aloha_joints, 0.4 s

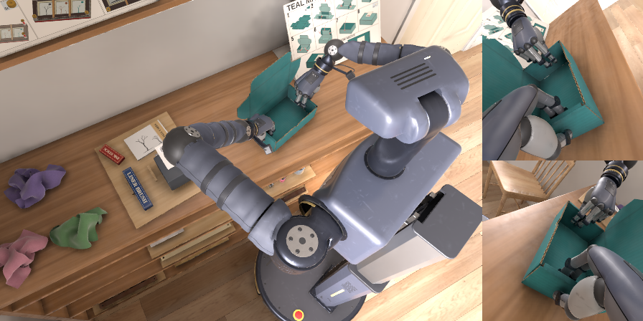R joints 25 67 -44 95 108 -61 -79, 420 -306 40, 2 7 -100, 9 99 7, 3, tips 14 37 123, 24 55 125, 5 56 124, -10 43 56, -22 42 51. L joints 95 5 -137 94 129 0 -37, 426 -92 40, 2 -10 -99, -6 99 -10, 4, tips 15 -38 122, 24 -55 123, 7 -57 122, -10 -43 55, -22 -42 51. Torso joints 774. Base. Camera 20 421 1171, 32 -31 -90, -71 -70 -1
[1.657, 0.083, -2.400, 1.639, 2.249, -0.005, -0.643, 0.04, 0.015, -0.038, 0.122, 0.024, -0.055, 0.123, 0.007, -0.057, 0.122, -0.010, -0.043, 0.055, -0.022, -0.042, 0.051, 0.428, 1.163, -0.774, 1.665, 1.892, -1.061, -1.381, 0.04, 0.014, 0.037, 0.123, 0.024, 0.055, 0.125, 0.005, 0.056, 0.124, -0.010, 0.043, 0.056, -0.022, 0.042, 0.051, 0.774, 0.000, 0.000, 0.000]

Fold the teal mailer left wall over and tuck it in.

[1.667, 0.118, -2.353, 1.652, 2.230, -0.073, -0.644, 0.00, 0.018, -0.056, 0.115, 0.022, -0.047, 0.120, 0.006, -0.050, 0.120, -0.010, -0.043, 0.056, -0.022, -0.042, 0.051, 0.421, 1.201, -0.761, 1.720, 1.896, -1.046, -1.326, 0.00, 0.018, 0.056, 0.114, 0.021, 0.043, 0.120, 0.006, 0.046, 0.119, -0.011, 0.043, 0.056, -0.022, 0.042, 0.051, 0.773, 0.000, 0.000, -0.001]
